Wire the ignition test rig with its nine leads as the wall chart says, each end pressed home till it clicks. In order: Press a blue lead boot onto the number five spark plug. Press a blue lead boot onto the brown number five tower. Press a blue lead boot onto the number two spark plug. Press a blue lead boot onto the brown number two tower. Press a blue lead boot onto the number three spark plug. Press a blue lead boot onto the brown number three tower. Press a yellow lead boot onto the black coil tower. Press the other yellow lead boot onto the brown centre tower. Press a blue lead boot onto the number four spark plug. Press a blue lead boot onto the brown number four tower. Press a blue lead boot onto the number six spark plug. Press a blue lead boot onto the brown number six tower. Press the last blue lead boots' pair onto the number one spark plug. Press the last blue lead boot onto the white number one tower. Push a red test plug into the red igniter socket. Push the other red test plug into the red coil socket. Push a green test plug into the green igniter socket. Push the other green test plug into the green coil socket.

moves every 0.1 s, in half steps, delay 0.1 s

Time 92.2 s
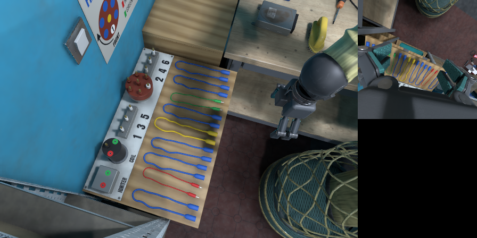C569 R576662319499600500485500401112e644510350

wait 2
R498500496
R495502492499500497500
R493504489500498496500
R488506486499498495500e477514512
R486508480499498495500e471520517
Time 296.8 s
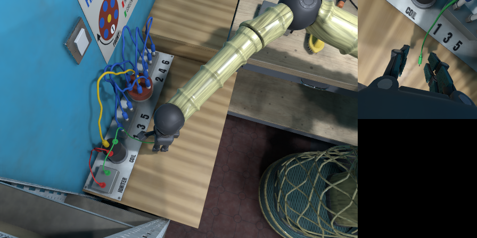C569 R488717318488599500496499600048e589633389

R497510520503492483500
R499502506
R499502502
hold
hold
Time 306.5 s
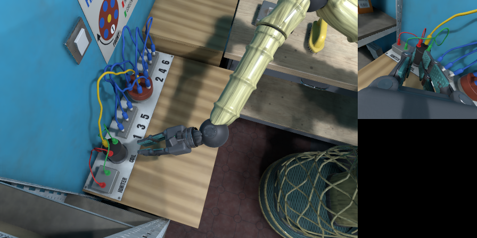C569 R479695304411545492491499600020e596624398

R501500498502500497500
hold
hold
hold
hold
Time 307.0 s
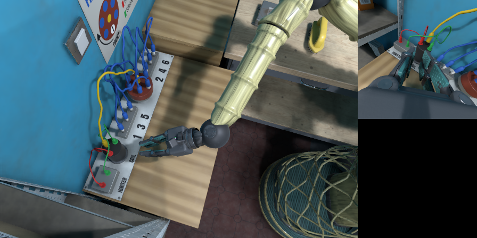C569 R480695304413548493491499600020e596622397

hold
hold
R500500500
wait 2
R502500501500500500540
R507498504500500500540
R515494507500500500540
R528486512500500500540
R543482517500500500540
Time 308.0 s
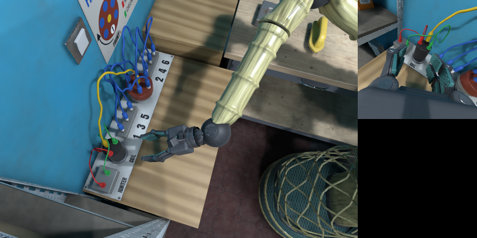C569 R481695305413548493491499600065e597621398

R555476524500500500536
R561474527
R551478524
R537486516500500500500
R519492507
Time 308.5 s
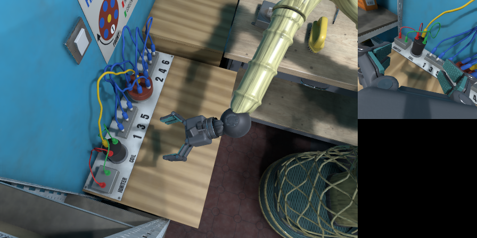C569 R495689310413548493491499600112e605617408

R508496502
hold
R500500500
hold
hold
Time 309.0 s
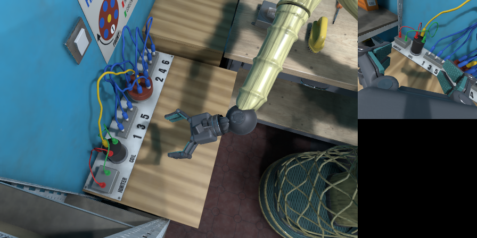C569 R498688311413548493491499600112e607616410

hold
hold
hold
hold
hold
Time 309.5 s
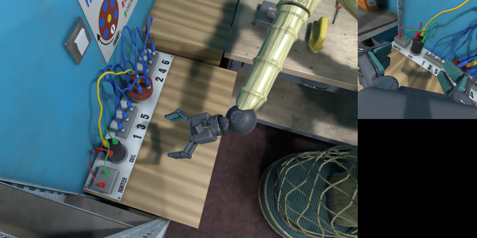C569 R498688312413548493491499600112e607616410

done
